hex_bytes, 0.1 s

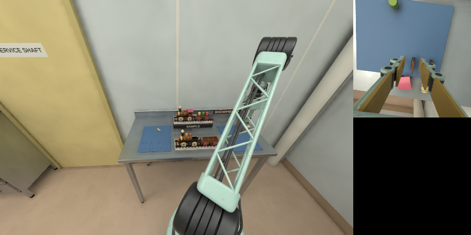R 623 653 873, -2 100 -1, -8 1 100, 39. Base. Camera 1691, 0 57 82, 100 0 0

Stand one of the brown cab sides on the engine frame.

78880B84E800800800C7D800800800
